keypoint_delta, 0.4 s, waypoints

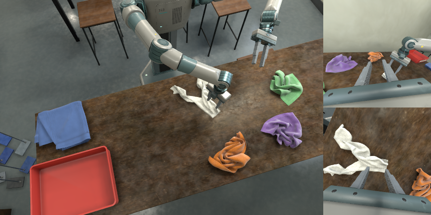R 264 1136 527, 0 100 0, 65 0 -76, 58. L 479 944 665, -26 34 -90, -91 -40 11, 40. Base. Camera 1238, -4 91 40, 100 4 0

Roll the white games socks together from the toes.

R502529499503499503495499497 L500500500 B500500500
